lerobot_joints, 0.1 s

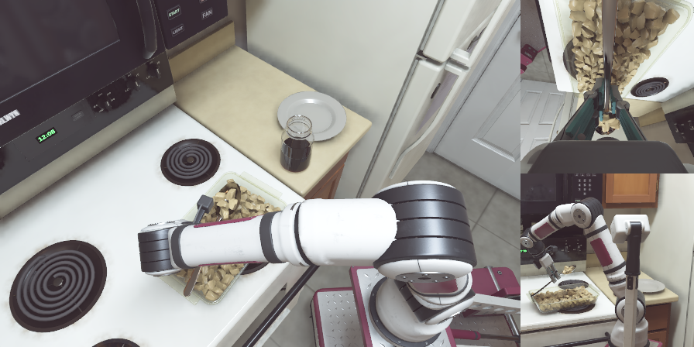R joints -20 22 -28 101 -23 69 -60, 738 -138 1074, -18 -49 -85, 90 -43 7, 9. Torso joints 375. Camera 649 207 1780, -3 -58 -81, -100 5 0
{"j1.pos": -19.5, "j2.pos": 21.6, "j3.pos": -27.6, "j4.pos": 100.9, "j5.pos": -22.5, "j6.pos": 68.6, "j7.pos": -60.4, "grip.pos": 7, "t1.pos": 374.8}

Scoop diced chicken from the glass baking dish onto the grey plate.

{"j1.pos": -19.5, "j2.pos": 21.7, "j3.pos": -27.6, "j4.pos": 100.9, "j5.pos": -22.5, "j6.pos": 68.6, "j7.pos": -60.3, "grip.pos": 0, "t1.pos": 374.8}
